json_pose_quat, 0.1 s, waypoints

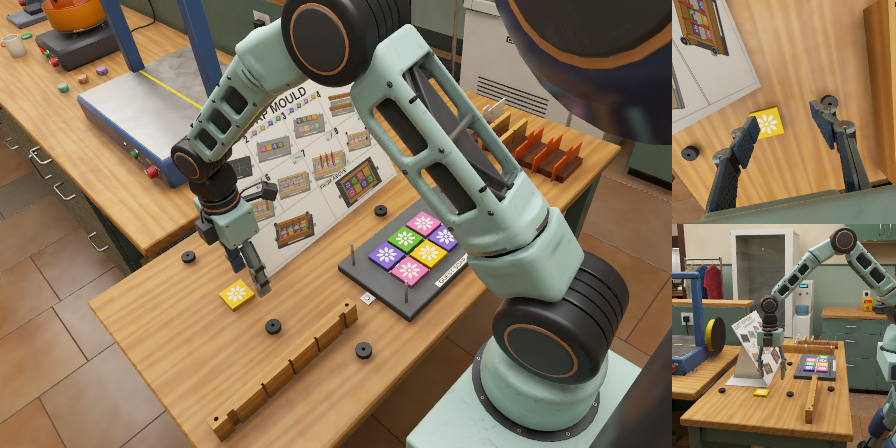R 528 104 82, -3 -1 -100, -100 5 3, 74. Base. Camera -51 341 774, 56 -44 -70, -69 -72 -10
{"arm": {"position": [0.528, 0.104, 0.082], "rotation": [0.014, 0.691, -0.723, -0.006], "gripper": 0.074}, "base": [0.000, 0.000, 0.000]}

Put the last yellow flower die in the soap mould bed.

{"arm": {"position": [0.566, 0.127, 0.065], "rotation": [0.002, 0.688, -0.725, 0.002]}}
